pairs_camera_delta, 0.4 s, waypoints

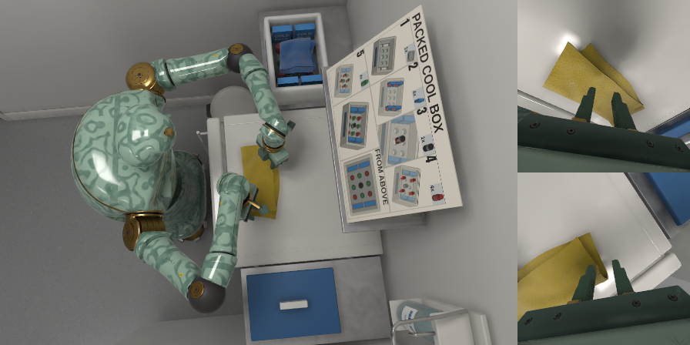R -20 130 1193, 25 43 87, -34 88 -34, 29. L 38 -37 1229, -5 41 91, 57 76 -31, 29. Base. Camera 1277, 0 -21 -98

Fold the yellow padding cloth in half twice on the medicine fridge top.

R: position x=+18 y=-5 z=+6 rotation rx=+8.7 ry=+3.6 rz=+26.5 | L: position x=-8 y=-46 z=+19 rotation rx=+6.2 ry=-7.6 rz=-26.4 | base forward=+0 left=+0 turn_left=+0.0
